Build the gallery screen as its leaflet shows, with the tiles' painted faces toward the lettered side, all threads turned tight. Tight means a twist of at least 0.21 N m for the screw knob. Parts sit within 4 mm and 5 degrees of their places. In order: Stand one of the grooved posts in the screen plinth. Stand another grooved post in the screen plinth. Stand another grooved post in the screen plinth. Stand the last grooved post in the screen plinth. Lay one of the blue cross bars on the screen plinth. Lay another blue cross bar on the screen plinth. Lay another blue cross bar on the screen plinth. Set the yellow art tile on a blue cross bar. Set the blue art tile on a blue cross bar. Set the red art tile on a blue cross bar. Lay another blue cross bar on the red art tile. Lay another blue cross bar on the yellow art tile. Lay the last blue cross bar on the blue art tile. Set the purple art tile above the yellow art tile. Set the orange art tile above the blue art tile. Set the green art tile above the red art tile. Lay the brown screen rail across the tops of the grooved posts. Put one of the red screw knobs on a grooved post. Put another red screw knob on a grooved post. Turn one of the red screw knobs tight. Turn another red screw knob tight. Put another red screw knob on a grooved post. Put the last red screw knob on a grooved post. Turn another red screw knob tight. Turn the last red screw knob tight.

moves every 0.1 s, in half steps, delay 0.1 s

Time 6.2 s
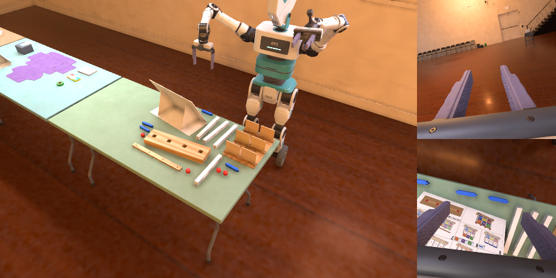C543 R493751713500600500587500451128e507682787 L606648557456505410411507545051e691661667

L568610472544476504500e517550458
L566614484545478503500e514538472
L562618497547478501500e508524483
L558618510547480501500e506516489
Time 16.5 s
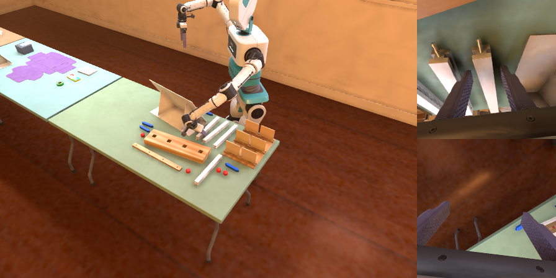C543 R452751806500600500520500402128e517682845 L492837631532582548417500555051e531739610

L500500500
hold
L500500500501500502460
L500500500501500502460
L500500500500500500460
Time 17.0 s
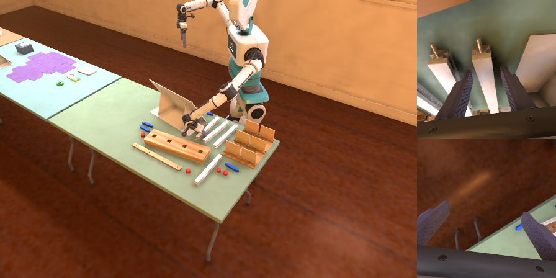C543 R452751806500600500520500402128e517682845 L492837631532582548417499555051e532739610

L500500500500500500460
L500500500500500500475
hold
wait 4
L500490500
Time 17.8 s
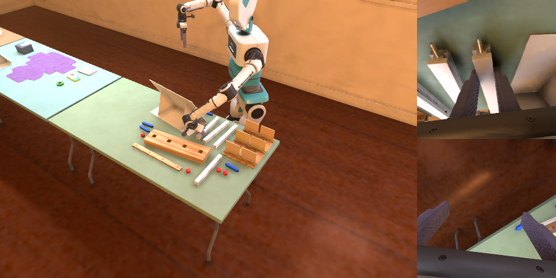C543 R452751806500600500520500402128e517682845 L492837631532582548417499555026e532739610

L500478500
L499456498498500501500
L499436498494500502500e520450473
L499418498491500504500e529432469
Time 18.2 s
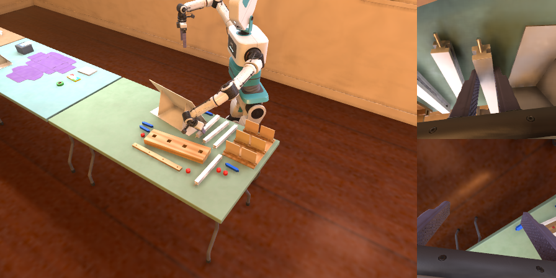C543 R452751806500600500520500402128e517682845 L492830631531583547417500555026e534735607

L500406497486498505500e536428468
L499398496485498506500e539432472
L498398494483500507500e537438480
L498398494480500507500
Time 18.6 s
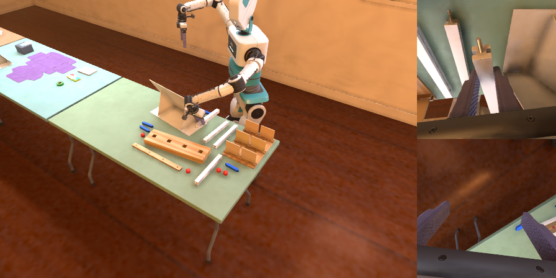C543 R452751806500600500520500402128e517682845 L492809630525589537416501554026e542720600

L499396496480498507500
L498396497482498509500
L496398495482500509500e522452499
L490400497480500507500
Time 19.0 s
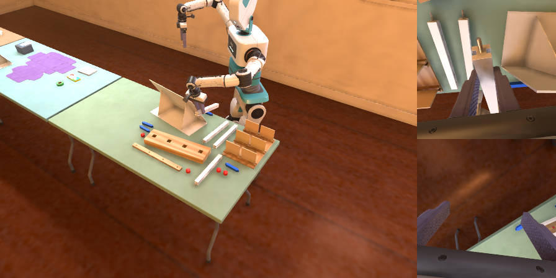C543 R452751806500600500520500402128e517682845 L491786629518596522415503553026e550709597

L481404501480498507500
L465414506482498509500
L447422509482500509500
L431430514482500509500e448452541
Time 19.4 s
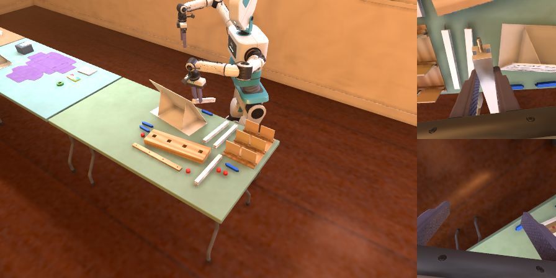C543 R453751806500600500520500402128e517682845 L485766629511599508414506551026e550699599

L421434518480498510500e442450550
L418434521481498511500e442456556
L418434521481500511500e442460560
L419432518479500513500e446464565
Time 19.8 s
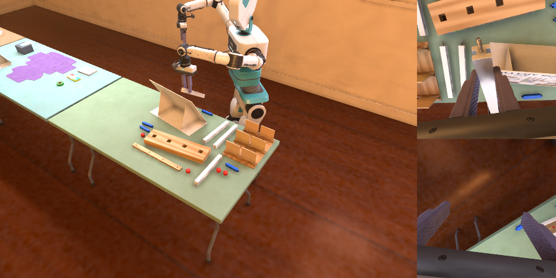C543 R452751807500600500520500402128e517682845 L468751633504600493414507550026e537689610

L419432518479498513500e448468571
L420434519481498511500e448472578
L418434521481500511500e450476584
L419434518479500513500e450484591
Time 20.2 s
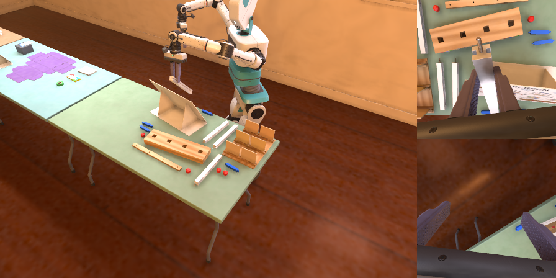C543 R452751806500600500520500402128e517682845 L450736637496597478412507548026e525682626

L420434517479498513500e452494600
L428446513481498511500e458506601
L437458509484500512500
L444474502484500512500
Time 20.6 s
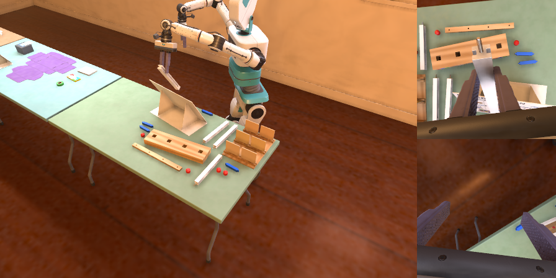C543 R452752807500600500520500402128e517682845 L432722641487592463412506546026e512681653

L450500490481500511500
L455532476479498513500
L466564463479498513500
L474584455481500511500
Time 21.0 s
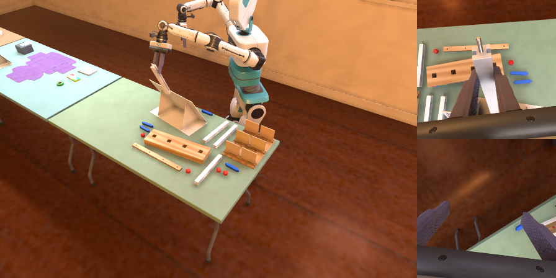C543 R452752807500600500520500402128e517682845 L423726638480585451411505544026e508686659

L478590454484500512500e505516449
L480590455484500512500e499530458
L481590457481500511500
L478590457481500511500
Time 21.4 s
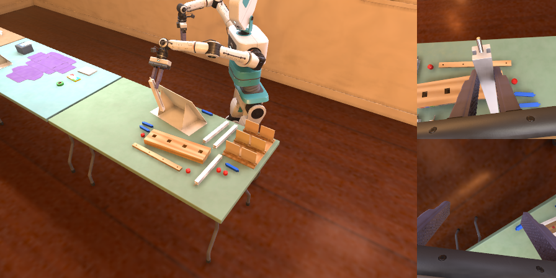C543 R452752807500600500520500402128e517682845 L418749627472574438410503544026e508693647

L478588457482500513500e486560481
L480584460484500512500e489570478
L483576463486500511500e489566488
L485558469487500509500
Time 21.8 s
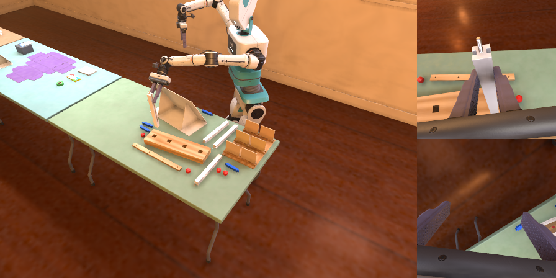C543 R452751806500600500520500402128e517682845 L413767617466562429410500543026e505707643

L491538482491500504500
L496518491494500502500
L499506496
hold
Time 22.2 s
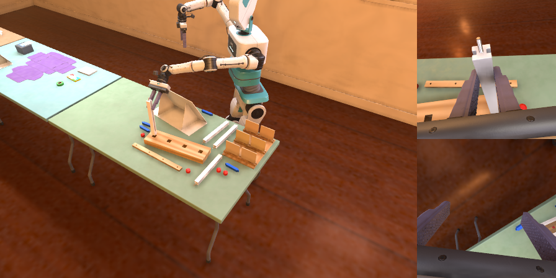C543 R452751806500600500520500402128e517682845 L412773615465558426410500543026e505712644

hold
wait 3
L502498499
hold
hold
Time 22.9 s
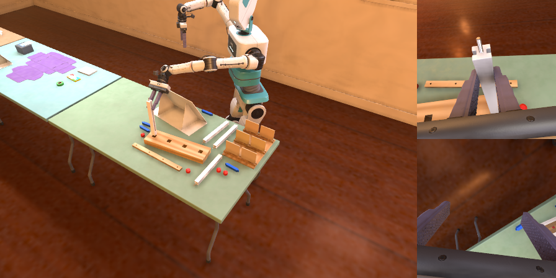C543 R452751806500600500520500402128e517682845 L412773615465558426410500543026e505712644

hold
L498508501
L496516501
L496520501
L498518501
